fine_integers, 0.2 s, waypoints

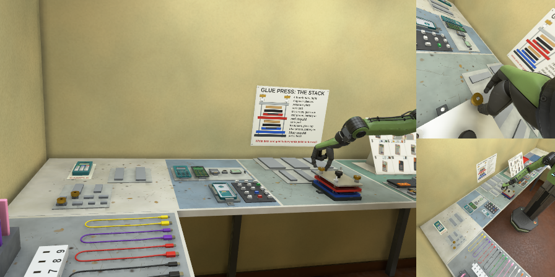R 377 -400 89, 3 -3 -100, 74 -68 4, 18, tips 14 24 124, 15 69 125, 7 44 74, -10 40 66. Base. Camera 863 882 478, 0 -97 -23, -100 -2 7
37685,-40049,8924,28420,12486,190,1774,1426,2354,12449,1519,6862,12506,668,4395,7362,-987,4020,6576,0,0,0

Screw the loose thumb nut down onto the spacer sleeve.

37703,-38207,9110,28457,12687,224,1783,1540,2369,12457,1528,6911,12553,666,4395,7372,-986,4018,6584,0,0,0
